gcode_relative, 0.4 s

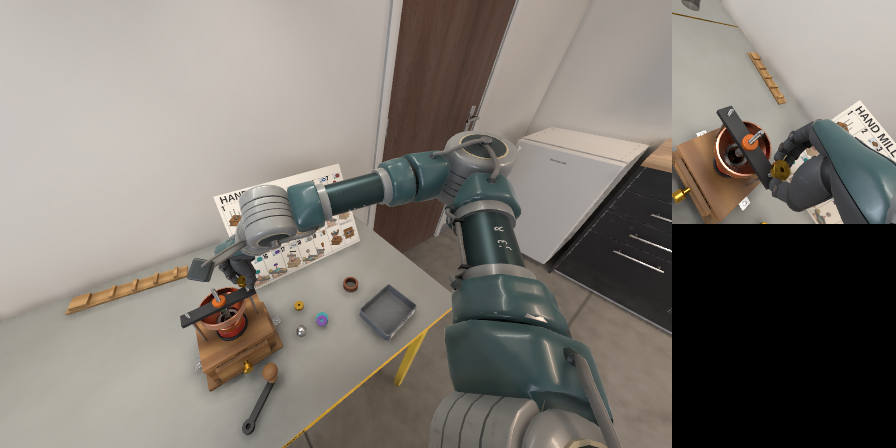R 483 -58 204, 1 0 -100, 91 41 1, 19, tips 15 29 124, 24 64 125, 6 64 125, -11 43 56, -22 42 51. Base. Camera 125 -52 585, 66 -44 -61, -56 -83 0

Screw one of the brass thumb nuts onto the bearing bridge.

G91 G1 X0.0 Y-0.5 Z-12.9 A0.1 B0.1 C-6.9 S4.3
